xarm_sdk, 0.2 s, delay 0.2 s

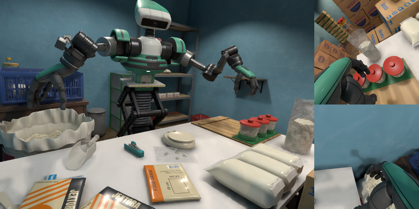R 554 -589 932, 15 -9 -98, -53 -85 -1, 85, tips 15 -3 124, 21 97 126, 4 97 126, -13 98 122, -27 94 107. L 615 260 963, 1 0 -100, -93 -36 -1, 50, tips 15 -14 124, 24 -79 126, 6 -79 125, -10 -40 66, -21 -39 59. Base. Camera 1207 -572 1083, -85 49 -22, 48 87 7
right.set_servo_cartesian([554.2, -588.7, 931.7, -179.7, -10.0, -32.2])
right.set_gripper_position(749)
right.move_thumb(14.9, -2.9, 124.2)
right.move_index(20.8, 96.8, 125.5)
right.move_middle(4.0, 96.7, 125.7)
right.move_ring(-13.0, 97.6, 122.0)
right.move_little(-26.8, 94.2, 107.2)
left.set_servo_cartesian([615.0, 259.6, 962.6, -179.6, 0.1, -69.0])
left.set_gripper_position(438)
left.move_thumb(15.3, -14.3, 124.4)
left.move_index(24.2, -78.6, 125.7)
left.move_middle(6.2, -79.0, 125.5)
left.move_ring(-9.8, -40.1, 65.9)
left.move_little(-21.4, -38.9, 59.1)
base.move(0.0, 0.0, 0.0)

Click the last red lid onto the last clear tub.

right.set_servo_cartesian([554.1, -588.6, 932.1, -179.7, -10.0, -32.2])
right.set_gripper_position(753)
right.move_thumb(15.0, -3.0, 124.9)
right.move_index(20.9, 96.9, 125.5)
right.move_middle(4.1, 96.6, 125.7)
right.move_ring(-13.0, 97.8, 122.0)
right.move_little(-27.3, 96.8, 105.9)
left.set_servo_cartesian([570.3, 283.6, 994.0, -180.2, 0.2, -69.1])
left.set_gripper_position(439)
left.move_thumb(15.4, -13.7, 124.6)
left.move_index(24.2, -78.8, 125.7)
left.move_middle(6.1, -79.4, 125.4)
left.move_ring(-9.8, -40.4, 65.3)
left.move_little(-21.1, -38.9, 59.1)
base.move(0.1, 0.1, 0.0)
